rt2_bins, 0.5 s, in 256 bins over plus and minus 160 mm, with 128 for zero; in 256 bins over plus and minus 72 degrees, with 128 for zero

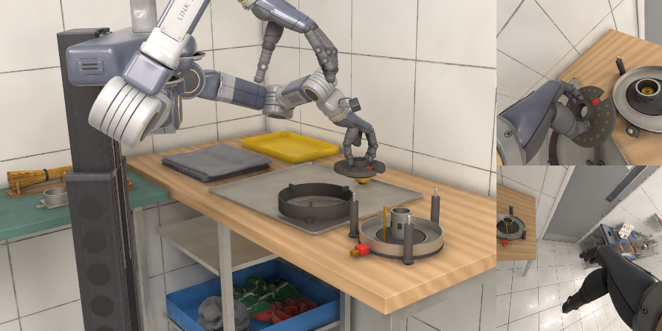R 368 -430 490, 0 0 -100, 100 0 0, 96, tips 15 -12 123, 21 106 124, 4 106 125, -13 107 122, -28 104 102. L 547 110 184, 0 0 -100, -84 -54 0, 41, tips 15 -19 124, 24 -75 126, 7 -75 125, -10 -43 56, -22 -42 51. Base. Camera 342 -1493 647, -5 96 -28, 100 4 -4

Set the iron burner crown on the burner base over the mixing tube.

0 128 128 128 128 128 128 0 128 128 128 128 128 128 128 128 128 128 128 128 128 128 128 142 109 126 128 128 93 186 128 128 128 128 128 128 128 128 128 128 128 128 128 128 128 128 128 128
